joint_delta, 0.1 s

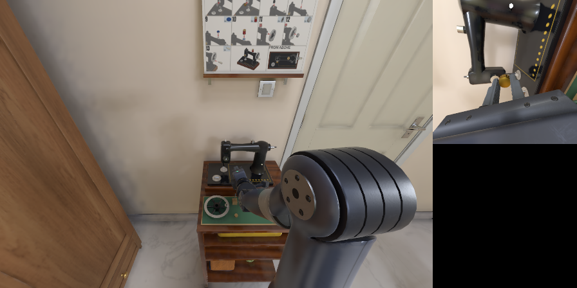R joints -8 19 121 7 -33 64, 552 53 162, 95 6 -30, -25 -37 -89, 24. Torso joints 356. Base. Head 0 32. Camera 30 153 644, 85 0 -53, 0 -100 0

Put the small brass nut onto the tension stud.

R450566489567350572492
